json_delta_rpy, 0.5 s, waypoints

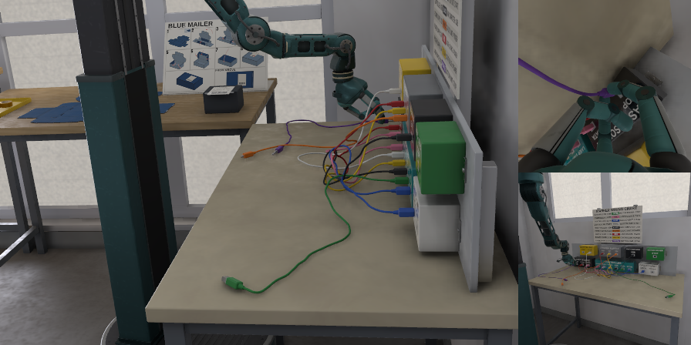R 540 278 42, 65 12 -75, 74 14 66, 21, tips 0 29 105, 12 7 149, -12 7 150. Base. Camera 868 -1564 554, -34 88 -33, 94 33 -7

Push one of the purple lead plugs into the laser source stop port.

{"arm": {"position": {"x": 11.8, "y": 3.2, "z": 0.1}, "grip": 0.04, "thumb": {"thumb_x": 0.0, "thumb_y": 0.0, "thumb_z": -0.1}, "index": {"index_x": -17.7, "index_y": -9.8, "index_z": -11.7}, "middle": {"middle_x": 17.5, "middle_y": -9.7, "middle_z": -11.6}}, "base": {"forward": 0.2, "left": 0.0, "turn_left": 0.0}}
